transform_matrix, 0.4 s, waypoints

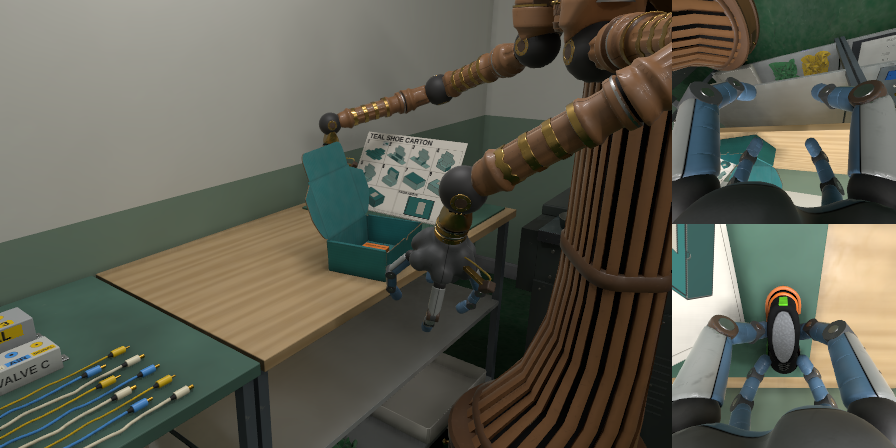R 715 -502 47, -1 0 -100, 98 18 -1, 59, tips 0 -37 179, 31 1 179, 0 42 178, -43 0 178. L 422 467 129, 13 -37 -92, 11 93 -36, 109, tips 0 64 179, 64 0 179, 0 -64 179, -65 0 179. Base. Camera 516 1480 642, 9 -94 -33, -100 -9 -1
right matrix: -0.183 0.983 -0.007 0.715 0.983 0.183 0.004 -0.502 0.006 -0.006 -1.000 0.047; gripper: 0.059; thumb: 0.000 -0.037 0.179; index: 0.031 0.001 0.179; middle: 0.000 0.042 0.178; ring: -0.043 0.000 0.178
left matrix: -0.985 0.114 0.133 0.422 0.057 0.926 -0.372 0.467 -0.166 -0.359 -0.919 0.129; gripper: 0.109; thumb: 0.000 0.064 0.179; index: 0.064 0.000 0.179; middle: 0.000 -0.064 0.179; ring: -0.065 0.000 0.179
base: 0.000 0.000 0.000

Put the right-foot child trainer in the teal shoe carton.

right matrix: -0.183 0.983 -0.006 0.715 0.983 0.183 0.000 -0.502 0.002 -0.006 -1.000 0.049; gripper: 0.034; thumb: 0.000 -0.021 0.172; index: 0.008 -0.002 0.167; middle: -0.001 0.023 0.171; ring: -0.019 0.000 0.169
left matrix: -0.985 0.114 0.133 0.422 0.057 0.926 -0.372 0.467 -0.166 -0.359 -0.919 0.130; gripper: 0.110; thumb: 0.000 0.065 0.179; index: 0.065 0.000 0.179; middle: 0.000 -0.065 0.179
